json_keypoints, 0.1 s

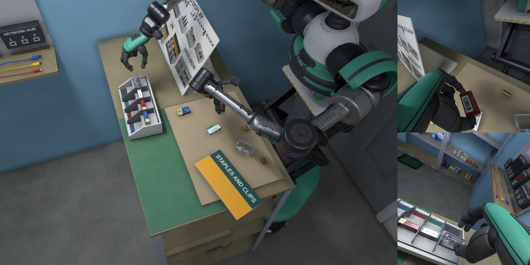R 649 -266 1037, 3 16 -99, 99 -12 1, 30, tips 15 24 124, 24 69 125, 6 69 125, -10 40 66, -22 39 60. L 404 -10 1008, -16 23 -96, 47 87 13, 31, tips 15 -14 124, 15 -76 125, 6 -45 63, -10 -43 56, -22 -42 50. Base. Camera 756 674 1926, -21 -53 -82, -94 34 3
{"right": {"points": [645.1, -285.0, 1155.8, 623.9, -263.3, 1037.0, 673.5, -269.1, 1037.6], "thumb": [14.6, 24.4, 124.4], "index": [23.6, 69.2, 125.5], "middle": [6.1, 69.4, 125.3], "ring": [-10.2, 40.2, 66.0], "little": [-21.6, 39.1, 59.5]}, "left": {"points": [423.6, -36.9, 1123.2, 416.0, 12.7, 1011.2, 391.9, -32.2, 1004.7], "thumb": [14.9, -14.2, 124.3], "index": [15.3, -76.2, 125.4], "middle": [6.3, -44.8, 62.7], "ring": [-9.9, -42.8, 55.7], "little": [-21.9, -41.9, 50.4]}, "base": [0.0, 0.0, 0.000]}

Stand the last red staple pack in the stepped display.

{"right": {"points": [635.9, -296.2, 1163.2, 618.6, -255.7, 1048.9, 668.1, -264.0, 1049.4], "thumb": [14.7, 24.6, 124.4], "index": [23.6, 69.3, 125.5], "middle": [6.0, 69.5, 125.3], "ring": [-10.2, 40.2, 65.9], "little": [-21.4, 39.1, 59.5]}, "left": {"points": [436.2, -39.1, 1139.5, 429.1, -7.2, 1022.7, 419.6, -41.8, 1019.4], "thumb": [15.8, -27.7, 123.3], "index": [16.0, -62.6, 123.2], "middle": [6.3, -44.8, 62.6], "ring": [-10.2, -42.2, 56.0], "little": [-21.5, -41.9, 50.3]}, "base": [0.0, -0.2, 0.000]}
